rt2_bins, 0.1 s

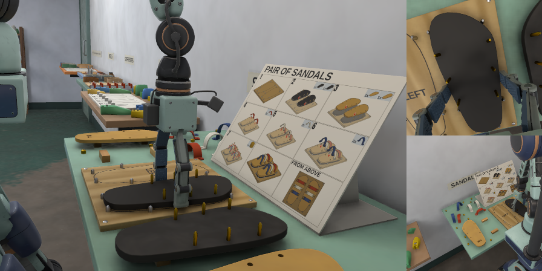R 344 -193 23, 0 0 -100, -1 -100 0, 106. Base. Camera 122 -788 283, 42 88 -23, 91 -42 5

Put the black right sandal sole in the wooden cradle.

0 128 128 127 128 128 128 70 128 128 128
